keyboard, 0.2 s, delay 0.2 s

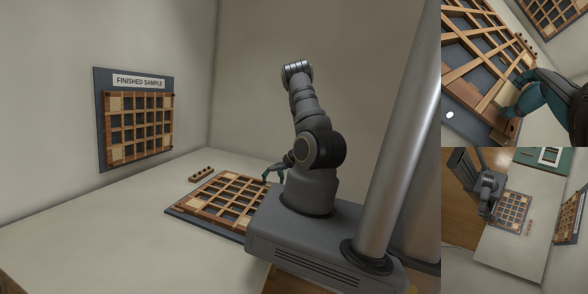R 267 393 876, 0 100 0, -89 0 45, 50, tips 12 7 105, 20 69 105, 5 69 105. Base. Camera 1236, 2 27 96, 100 -9 0

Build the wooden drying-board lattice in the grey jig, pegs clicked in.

> z3 thumb 0 -3 0 index 0 2 0 middle 0 2 0
